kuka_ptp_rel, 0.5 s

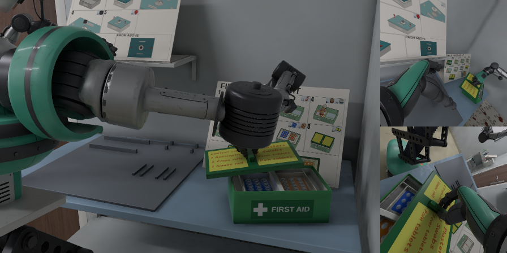R joints 60 73 -51 81 113 -91 -111, 467 -406 144, 26 0 -97, -36 93 -10, 9, tips 15 34 124, 24 57 126, 7 58 125, -10 43 56, -22 42 51. L joints 50 41 -19 127 75 -70 67, 438 34 386, -11 -83 -55, -98 17 -7, 96, tips 15 12 123, 21 -106 124, 4 -106 125, -13 -107 122, -28 -104 102. Torso joints 265. Base. Camera -470 -656 507, 87 39 -29, 41 -91 -1

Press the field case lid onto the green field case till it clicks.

R: PTP_REL {A1 1.69, A2 -3.04, A3 -2.60, A4 -12.73, A5 2.22, A6 -6.65, A7 -9.59}
R: GRIP(0.0)
L: PTP_REL {A1 -0.16, A2 0.05, A3 0.03, A4 0.08, A5 -0.02, A6 0.07, A7 -0.03}
